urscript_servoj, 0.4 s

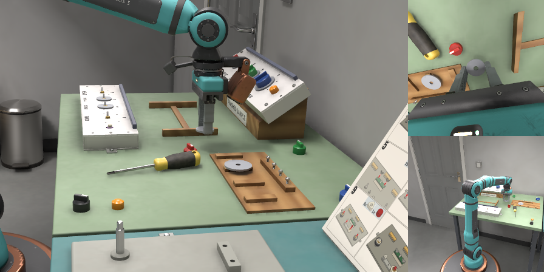R joints -2 0 105 0 74 -18, 649 17 57, 0 0 -100, -34 94 0, 40. Base. Camera 774 -1249 448, -10 95 -31, 99 11 4
servoj([-0.0301, -0.0016, 1.8396, -0.0049, 1.2995, -0.3120])
rq_move(161)
set_base([0.000, 0.000, 0.0000])

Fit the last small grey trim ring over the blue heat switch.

servoj([-0.2168, -0.1490, 1.9653, 0.0017, 1.3242, -0.1466])
rq_move(185)
